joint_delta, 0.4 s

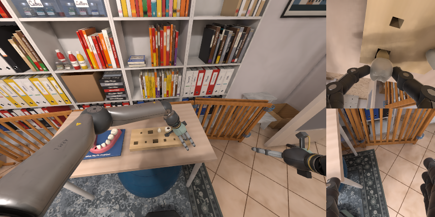R joints 22 134 -75 140 8 -16 -166, 356 -530 962, 67 -14 -73, -15 -99 5, 126, tips 0 -75 145, 23 74 147, 0 74 147, -23 74 147. L joints 81 0 -100 68 -50 -1 -9, 569 -181 814, 10 -44 -89, 97 23 -1, 30, tips 0 25 145, 23 -94 136, 0 -23 146, -23 -93 137. Torso joints 702. Base. Camera 138 -9 1441, 75 -5 -66, -7 -100 0

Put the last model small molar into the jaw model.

R500501501501499499501500 L556596538645445462619485t500496499i500503502m500507498r500506503 B500500500
